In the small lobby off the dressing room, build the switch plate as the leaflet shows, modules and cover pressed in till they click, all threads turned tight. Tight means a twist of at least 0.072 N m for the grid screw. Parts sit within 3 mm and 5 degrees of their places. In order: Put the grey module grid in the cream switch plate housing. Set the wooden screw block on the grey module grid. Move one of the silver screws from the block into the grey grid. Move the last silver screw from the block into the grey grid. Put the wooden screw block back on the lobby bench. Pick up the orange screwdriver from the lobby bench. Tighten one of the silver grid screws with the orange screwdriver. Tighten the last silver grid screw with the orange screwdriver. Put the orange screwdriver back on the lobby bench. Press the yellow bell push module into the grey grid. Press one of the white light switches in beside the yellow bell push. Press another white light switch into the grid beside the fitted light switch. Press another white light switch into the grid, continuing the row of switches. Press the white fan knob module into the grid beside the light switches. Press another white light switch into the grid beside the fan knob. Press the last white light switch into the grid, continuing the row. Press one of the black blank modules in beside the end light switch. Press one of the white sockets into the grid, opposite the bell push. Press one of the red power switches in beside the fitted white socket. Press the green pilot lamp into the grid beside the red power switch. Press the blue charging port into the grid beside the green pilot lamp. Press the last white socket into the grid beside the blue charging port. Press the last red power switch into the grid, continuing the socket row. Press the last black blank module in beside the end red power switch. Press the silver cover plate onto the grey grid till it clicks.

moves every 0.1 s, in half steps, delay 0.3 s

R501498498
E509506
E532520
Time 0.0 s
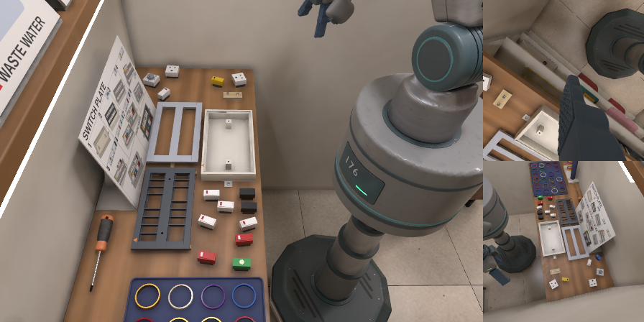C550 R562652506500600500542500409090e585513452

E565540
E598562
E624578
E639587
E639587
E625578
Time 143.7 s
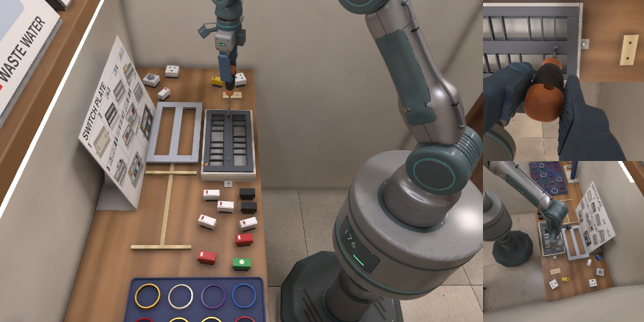C550 R495670477504600499530500595031e562573422

R484496494498382500500
R486496488500384502500
R489496486499384502500
R494496485499382502500
R496496483500382500500
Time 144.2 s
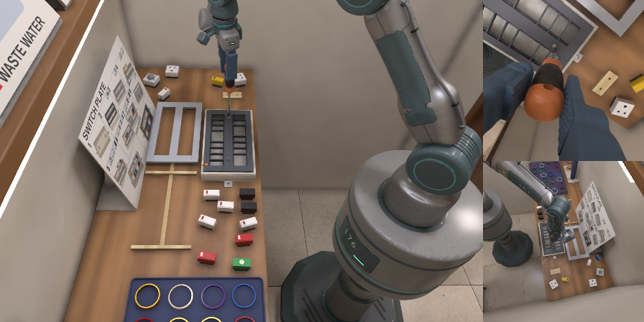C550 R491669476504600503447499585031e561573420

R501496479500384500500
R503496479500384500500
R507498482498382500500
R511496483498382500500
R515496484500382500500
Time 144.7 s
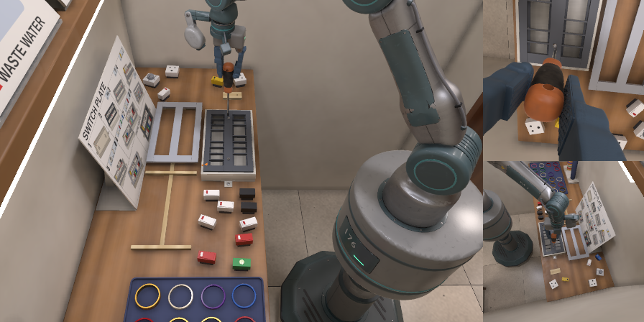C550 R489669472498600505400499495031e563570416

R519496486500382500500
R520496489500384500500
R520498495499384498500
R521498499500382500500
R523498503500382500500
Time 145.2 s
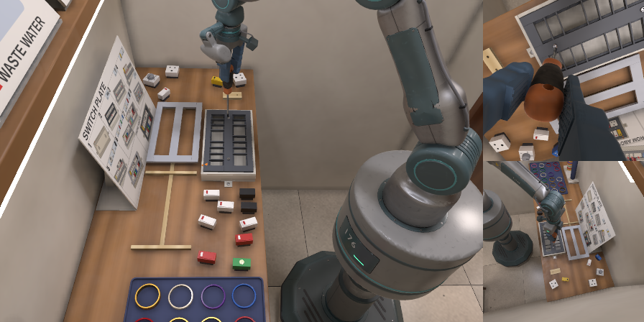C550 R492669468495600501457499410031e566567415

R522496506500382500500
R518496508500382500500
R514496512502382501500
R512498514503392500500
R509504509502430499500
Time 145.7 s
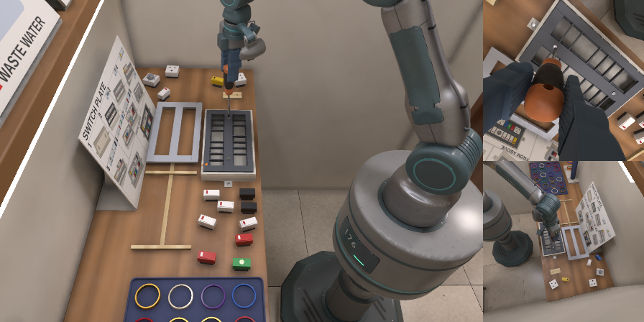C550 R497669469496600496559499419031e567567417

R505510502
R504508499501496502500
R504504499
hold
hold
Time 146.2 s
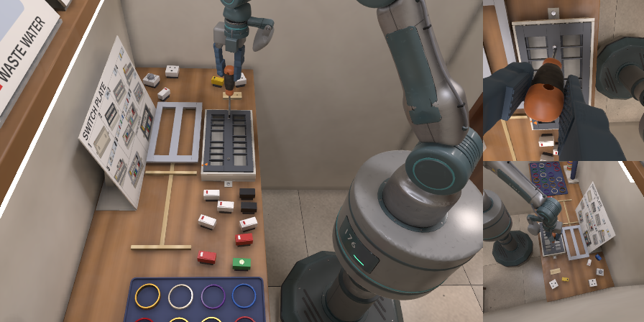C550 R498670471500600495595499469031e567568419

R499500492499546498500
R493498485500590500500
R490500483500612500500
R488500487500614500500
R486500492499612501500
